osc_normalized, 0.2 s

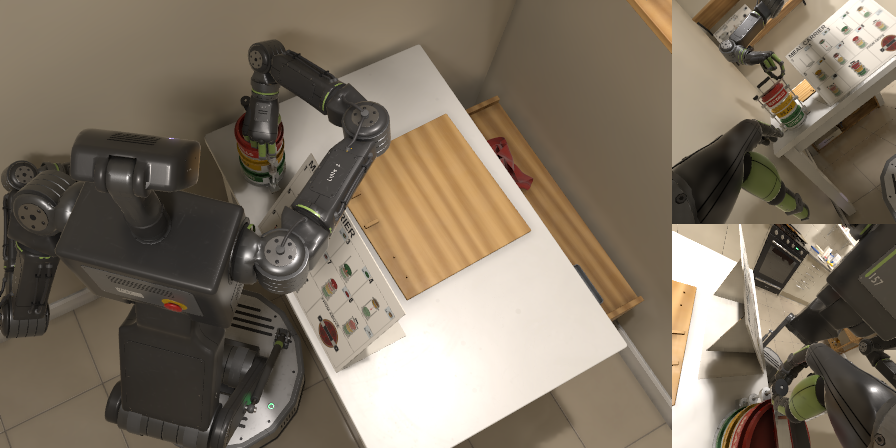R 395 -83 226, 0 0 -100, -99 -11 0, 19, tips 15 30 124, 24 64 125, 6 64 125, -10 40 62, -21 39 56. L 234 252 143, 21 -31 -93, -55 75 -37, 96, tips 15 12 123, 21 -106 124, 4 -106 125, -13 -107 122, -28 -104 102. Base. Camera -356 -372 1650, 39 6 -92, 24 -97 4

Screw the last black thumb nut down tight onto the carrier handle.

[0.003, 0.000, 0.001, -0.001, 0.002, -0.041, 0.91, -0.001, 0.012, -0.001, -0.003, -0.009, 0.000, 0.002, -0.008, 0.001, 0.000, 0.000, 0.000, 0.000, 0.000, 0.000, 0.000, 0.000, 0.000, 0.000, 0.000, 0.000, -1.00, 0.000, 0.000, 0.000, 0.000, 0.000, 0.000, 0.000, 0.000, 0.000, 0.000, 0.000, 0.000, 0.000, 0.000, 0.000, 0.000, 0.000, 0.000]
